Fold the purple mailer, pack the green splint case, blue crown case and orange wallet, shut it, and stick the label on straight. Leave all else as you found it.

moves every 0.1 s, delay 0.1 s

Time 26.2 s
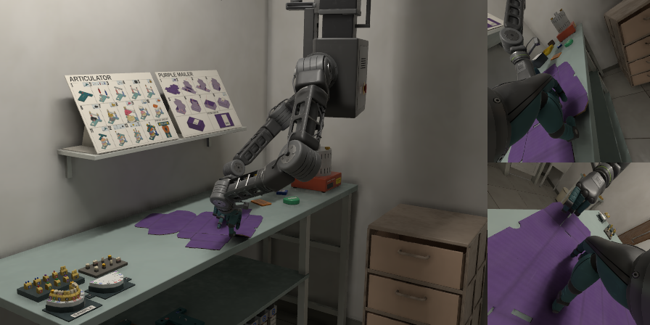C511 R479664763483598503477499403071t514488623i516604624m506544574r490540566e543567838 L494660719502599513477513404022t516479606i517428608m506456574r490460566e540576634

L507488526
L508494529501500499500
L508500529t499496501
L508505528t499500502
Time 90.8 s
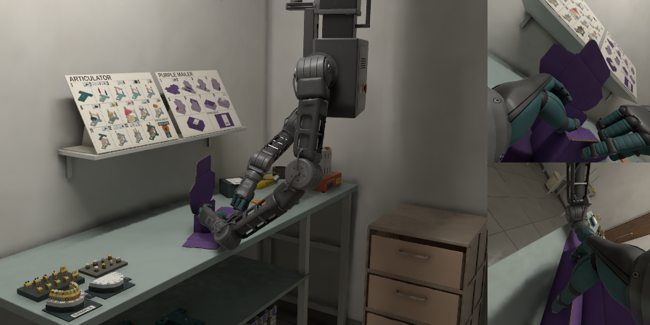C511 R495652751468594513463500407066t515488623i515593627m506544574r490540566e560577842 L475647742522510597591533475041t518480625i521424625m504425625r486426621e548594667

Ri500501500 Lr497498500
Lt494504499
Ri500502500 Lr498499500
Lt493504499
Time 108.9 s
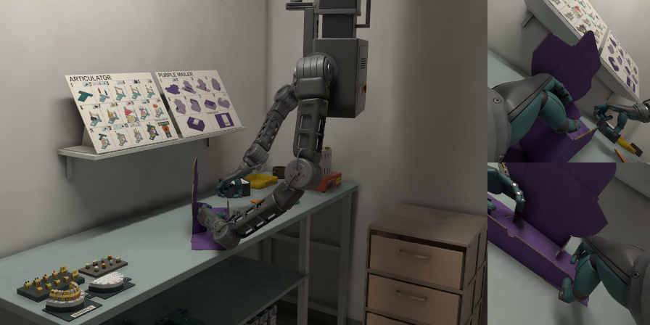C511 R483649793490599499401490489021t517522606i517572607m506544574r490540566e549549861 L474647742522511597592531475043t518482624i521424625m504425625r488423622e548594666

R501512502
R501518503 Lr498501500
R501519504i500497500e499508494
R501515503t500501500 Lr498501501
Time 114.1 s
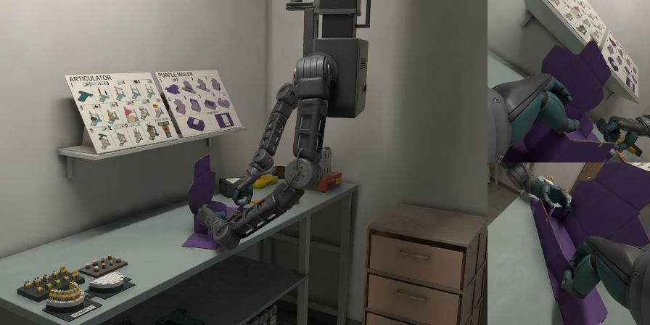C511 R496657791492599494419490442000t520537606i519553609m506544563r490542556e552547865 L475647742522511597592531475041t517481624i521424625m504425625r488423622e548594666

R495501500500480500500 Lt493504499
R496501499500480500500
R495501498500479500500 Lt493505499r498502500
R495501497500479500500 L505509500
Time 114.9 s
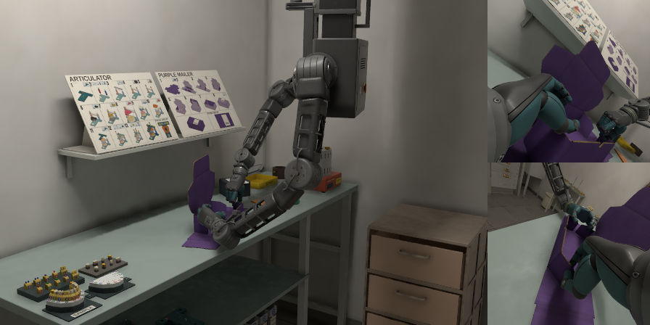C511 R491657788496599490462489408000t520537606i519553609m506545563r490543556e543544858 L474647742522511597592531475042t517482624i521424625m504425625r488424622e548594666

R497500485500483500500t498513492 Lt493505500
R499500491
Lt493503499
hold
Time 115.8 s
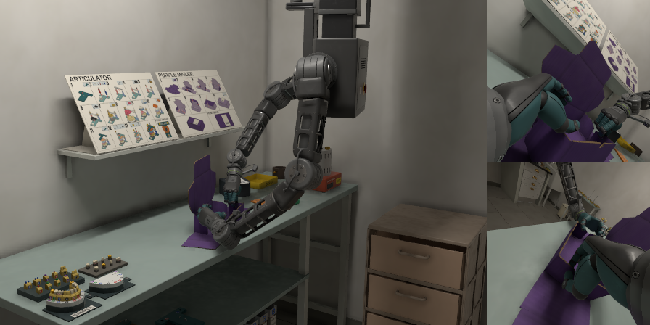C511 R489657784498599490479490403000t518537606i519551608m506545563r490543556e538545853 L475647742522511597592531475043t517483625i521424625m504425625r487424622e548594666

Rt500495500i499505500
Rt498483499i497519499m500499505r500498504 Lt493503499
Rt498481500i498518499m500498507r500499505
Rt498483499m500498507r500499505
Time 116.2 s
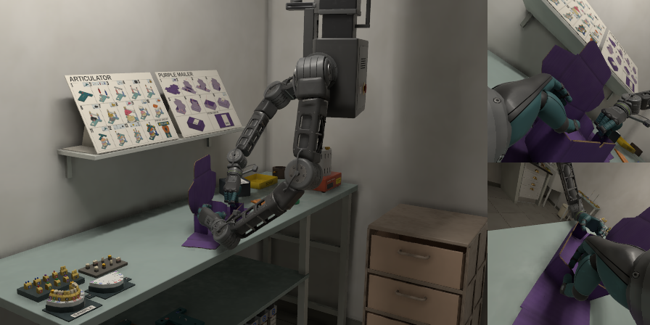C511 R489657784498599490479490403013t517526606i518563608m506545565r490542558e538545853 L475647742522511597592531475042t517482625i521424625m504425625r487424622e548594666

Rt500490499m500500506r500499506
Rm500500504
Rt500500499m500500503r500499504 Lr498500500
Rt500503499
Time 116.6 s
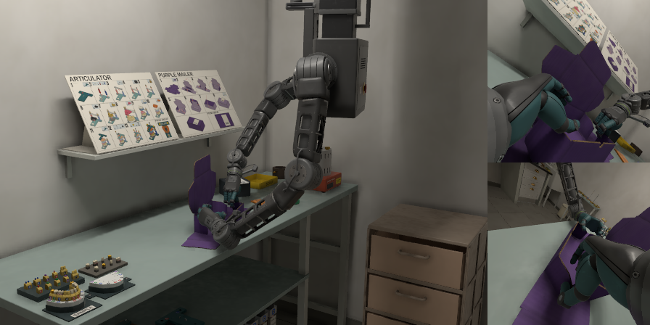C511 R489657784498599490479489403028t517514607i517572607m506544573r490541565e538545853 L475647742522511597592531475042t517482625i521424625m504425625r487424622e548594666

Rt500504499
Rt500504499 Lt493505499r498501500
hold
Rt501502499
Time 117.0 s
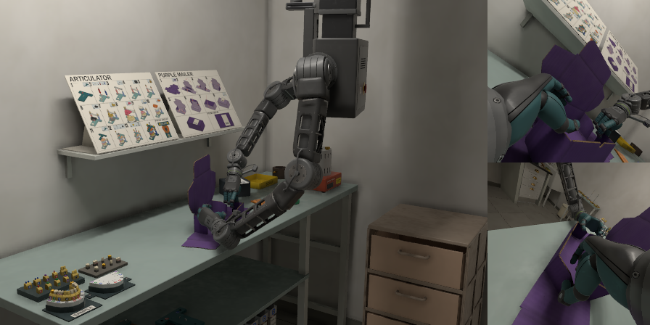C511 R489657784498599490479489403024t517519606i517572607m506543574r490540566e538545853 L475647742522511597592531475042t517482624i521424625m504425625r487423622e548594666

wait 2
Lr498502500
Rt499500500
hold
Rt499500501
Lt493504500
hold
Rt499500500
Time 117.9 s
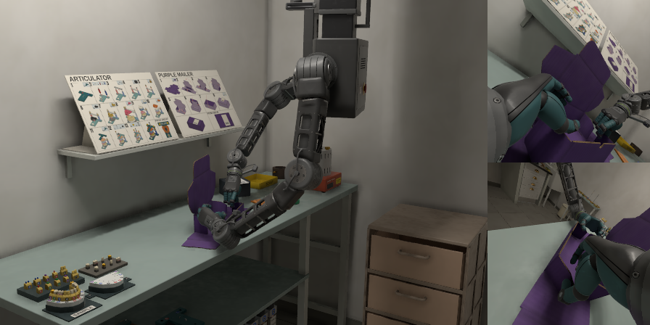C511 R489657784498599490479489403023t517520607i517572607m506543574r490540566e538545853 L475647742522511597592531475043t517483624i521424625m504425625r487424622e548594666

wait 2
R501500497497502500500 Lt494503499
R500499494494505501500
R499498493492506502500t500499500
R498498492491507503500t500499500
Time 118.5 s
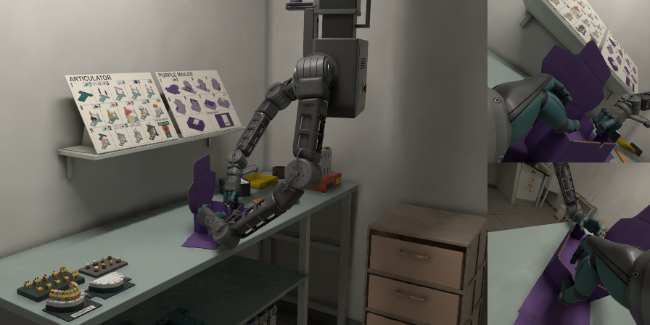C511 R489656783498599487478487403023t516519607i517572607m506543574r490540566e540547854 L475647742522511597592531475043t517482624i521424625m504425625r487424622e548594666

R494498489489509503500
R492500486488511504500
R492501481492512503500t500501499
R495502478498512501500
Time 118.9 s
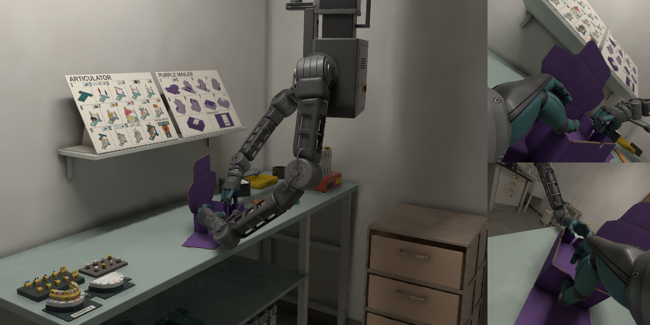C511 R486655778490596473466471410025t516518607i517572607m506543574r490540566e547556855 L475647742522511597592531475042t517482624i521424625m504425625r487424622e548594666

R501501476
R508501478
R512501482500501500500t501501500
R512500486t502500500 Lt494504500
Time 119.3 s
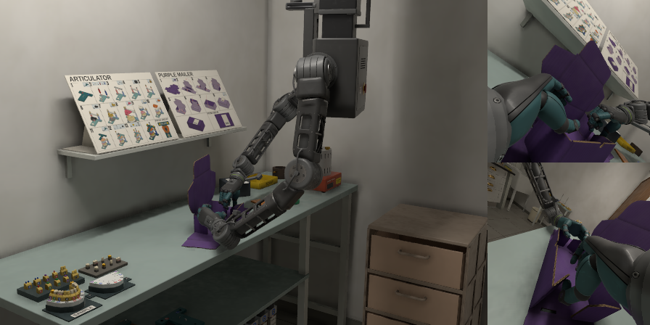C511 R485656769487595473457470415024t516519606i517572607m506543574r490540566e548559853 L475647742522511597592531475042t517482624i521424625m504425625r487424622e548594666

R508500493
R504500498t503500500
Rt502500500
R502501500
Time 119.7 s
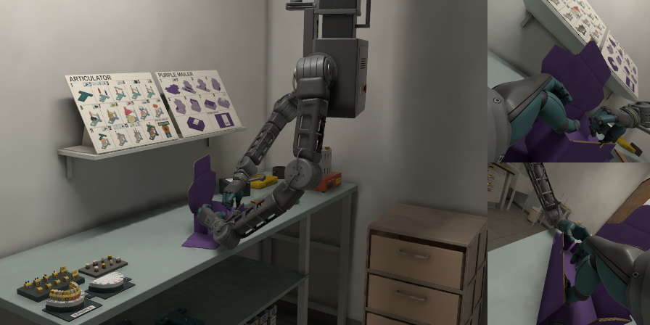C511 R488656766486595473457469415024t518519606i517572607m506543574r490540566e548560852 L475647742522511597592531475043t517482624i521424625m504425625r487424622e548594666

Rt502500500
Lt493505500i500498500m500497500r498499500
Rt501500500 Lt493509499i500495500m500494500r498495500
Li500495500r498494500
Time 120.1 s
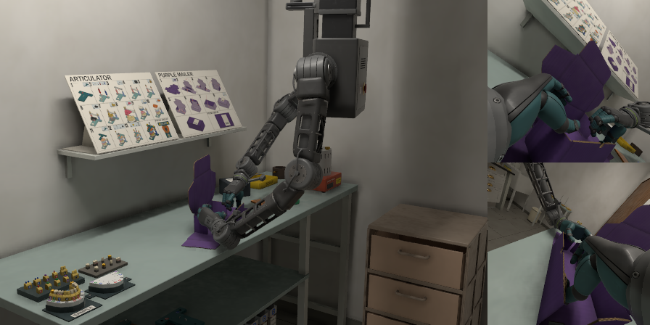C511 R488656766486595472457469415024t519519606i517572607m506543574r490540566e548560852 L475647742522511597592531475043t517482625i521424625m504424625r487424622e548594666

Rt499500500 L506508499t493509499r498495500
hold
Rt499500500
Lt492506499
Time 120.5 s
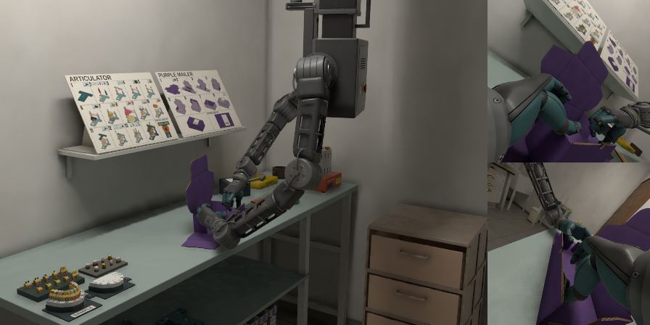C511 R488656766486595472457469415024t519519606i517572607m506543574r490540566e548560852 L475647742522511597592531475052t518486625i521419625m504419625r487417621e548594666

Lr498501501
L506508498r498502501
hold
Lt492506499r499503500
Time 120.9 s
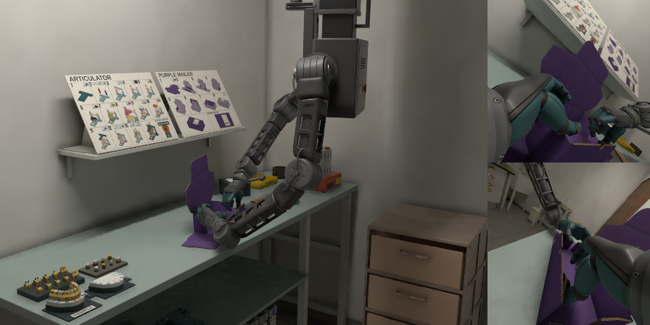C511 R488656766486595472457469415024t518519606i517572607m506543574r490540566e548560852 L475647742523511597592531475053t518488625i521419625m504419625r487416622e548594666

Lr499503500
hold
Lr499503500
hold
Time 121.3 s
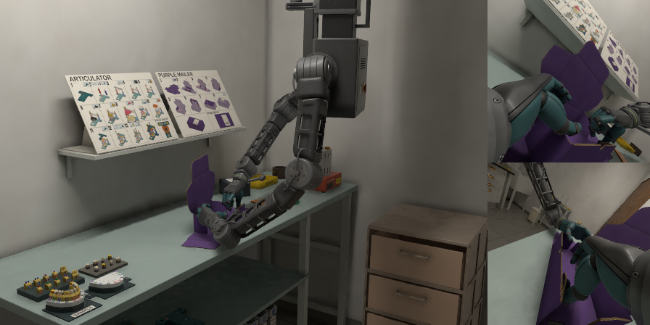C511 R488656766486595472457469415024t518519606i517572607m506543574r490540566e548560852 L475647742523511597592530475054t518488625i521419625m504419625r487418622e548594666

hold
R495496514502497499500
R489490526505493498500
R488482528509489497500t499500500
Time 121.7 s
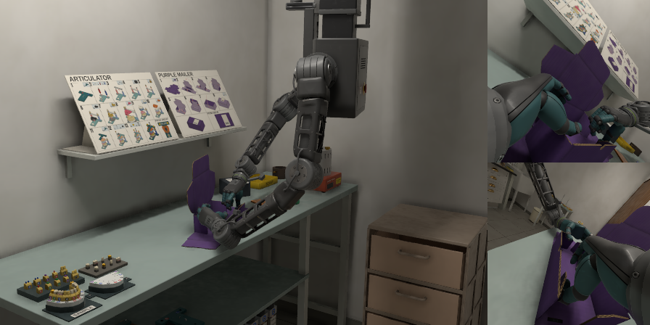C511 R487655769488596474459471414024t518519606i517572607m506543574r490540566e548559853 L475647742523511597592530475054t518488625i521419625m504419625r487419622e548594666

R497480520509488496500
R504483525503492499500
R508490537495499503500t499502500e532504528 Lt491504499r499501499
R511497544488504506500t500503500
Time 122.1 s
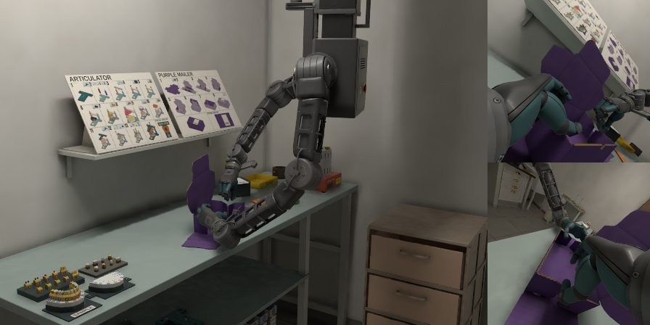C511 R485647779492598479470478407024t517519606i517572607m506543574r490540566e540544855 L475647741523511597592530475055t518489624i521419625m504419625r488419622e548594666

R510501544485507507500 Lr498500500
R508503543484509507500
R508503544484509507500
R508505545485509507500
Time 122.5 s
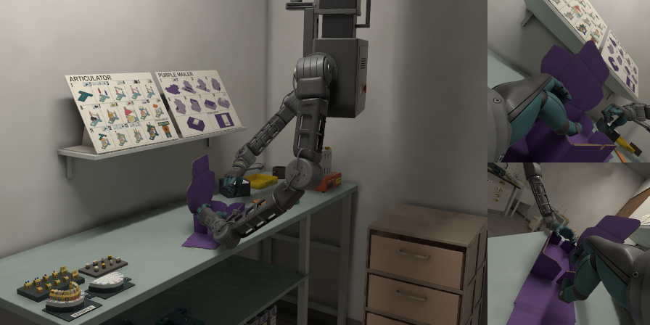C511 R487647796481591462464458417021t517522606i517572607m506543574r490540566e561554866 L475647742523511597592530475054t518489624i521419625m504419625r487418621e548594666

R509508545488507506500
R508514537498502502500 Lt491503499
R505520527507496497500 Lr499501500
R502521515513492494500
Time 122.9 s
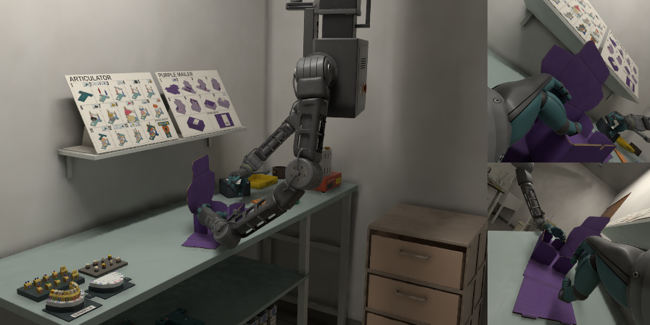C511 R490651813473585455462447424021t517522606i517572607m506543574r490540566e572561867 L475647742523511597592530475054t518488624i521419625m504419625r487418621e548594666

R502521509515492492500
R503519506516491492500
R503519506517491492500
R503519506517491492500
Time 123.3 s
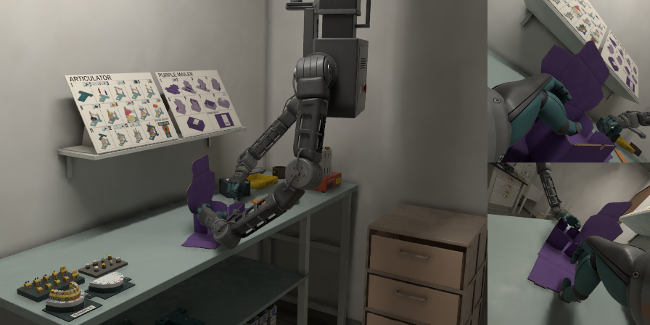C511 R491659817487595470468468411021t517522606i517572607m506543574r490540566e564558865 L475647742523511597592530475054t518488624i521419625m504419625r488418621e548594666

R503519506515492493500
R502512504510495495500
hold
hold
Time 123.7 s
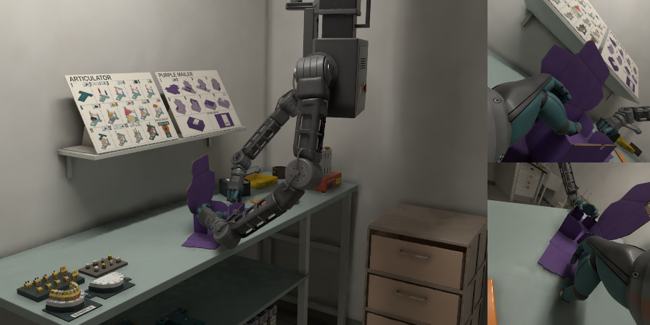C511 R492665819496599486474485405021t517522606i517572607m506543574r490540566e555555862 L475647742523511597592530475054t518488624i521419625m504419625r488418621e548594666

hold
Lt491503499
R502502500
R503504499
R504506499
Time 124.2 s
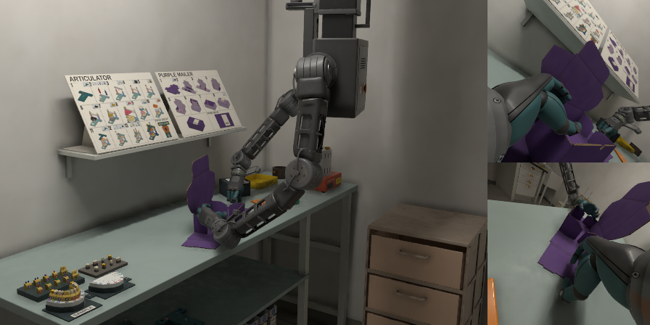C511 R492665820497599487474486404021t517522606i517572607m506543574r490540566e555555862 L475647742523511597592530475053t518487624i521419625m504419625r488418621e548594666

R504506499500499500500
R504506500
R503506500
R502506500
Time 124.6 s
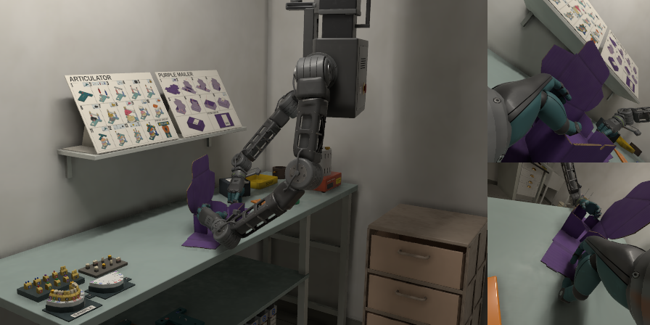C511 R493668819497599487475486404021t517522606i517572607m506543574r490540566e555556861 L475647742523511597592530475053t518487624i521419625m504419625r488418621e548594666

R501506499
R502500500t499500501 Lr498501501
hold
hold
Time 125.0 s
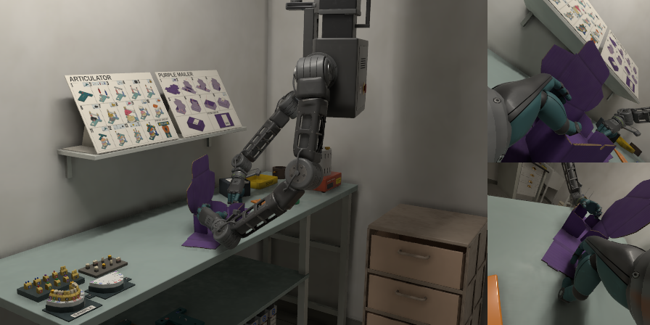C511 R493668819497599487475487404021t517522606i517572607m506543574r490540566e555557860 L475647742523511597592530475053t518487624i521419625m504419625r488418622e548594666

R502501499
hold
Lr499502500
Lr499502499
R503500498499501500500
R503500496
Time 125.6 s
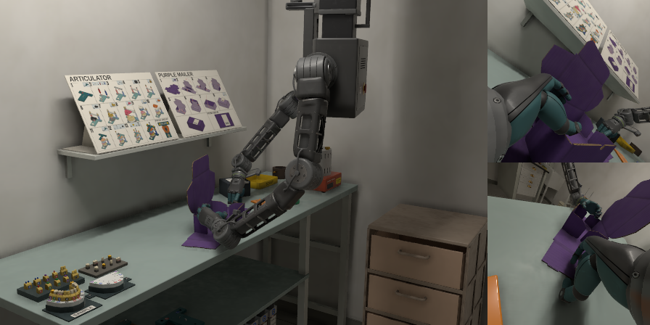C511 R493668819497599487475486404021t516522606i517572607m506543574r490540566e555557860 L475647742523511597592530475053t518487624i521419625m504419625r488419622e548594666

R502500495 Lt491503500
R501500494
R500501495 Lr498500500
R501501496
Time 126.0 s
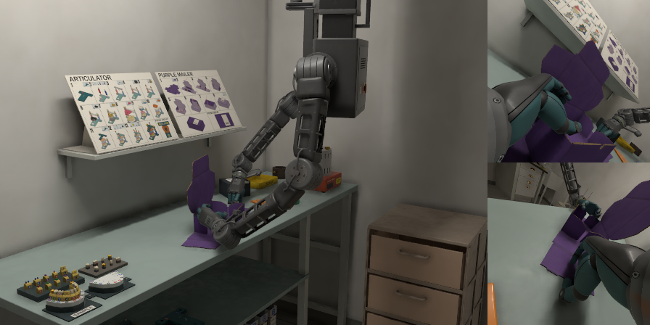C511 R493668817497599486474486405021t516522607i517572607m506543574r490540566e555557860 L475647742523511597592530475053t518487625i521419625m504419625r488419621e548594666

Lt492504499
R501501498 Lr498501501
hold
Lt491505498
